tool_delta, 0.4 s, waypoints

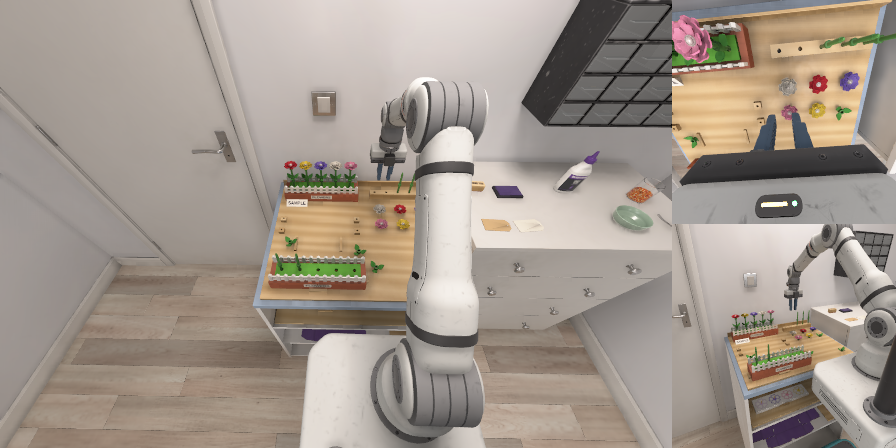R 170 579 688, 0 100 -1, 100 0 -1, 22. Base. Head 2 51. Camera 793, 0 78 63, 100 0 0

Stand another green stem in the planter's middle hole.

R600598545500501500500 B500500500 E499500
